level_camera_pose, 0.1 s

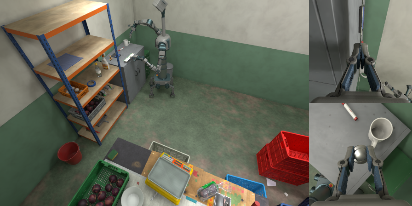R -423 1196 2726, -53 83 -19, -35 -1 94, 23. L -390 1376 2269, -91 15 38, -14 -99 5, 0. Base. Camera 1419, 0 74 67, 100 0 0
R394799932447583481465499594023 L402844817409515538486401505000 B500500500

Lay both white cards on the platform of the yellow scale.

R394799932447583481465499594000 L399840819412529537473404511000
